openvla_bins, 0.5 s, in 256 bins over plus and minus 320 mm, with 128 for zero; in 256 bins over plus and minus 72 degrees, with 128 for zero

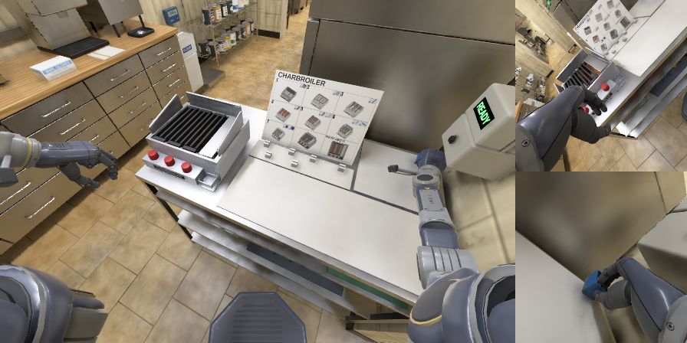R 672 -39 788, 52 10 85, 38 -92 -12, 0, tips 15 39 124, 23 53 125, 6 54 125, -10 41 59, -21 41 53. L -401 18 506, 1 61 79, -65 60 -46, 25, tips 15 -27 125, 24 -66 126, 7 -67 125, -10 -40 66, -21 -39 60. Base. Head 0 52. Camera 647, 0 -61 -79

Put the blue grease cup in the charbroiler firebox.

103 126 123 128 128 128 0 128 129 127 128 128 128 128 127 128 128 129 127 128 128 128 128 128 128 128 128 128 67 128 128 128 128 128 128 128 128 128 128 128 128 128 128 128 128 128 128 128 128
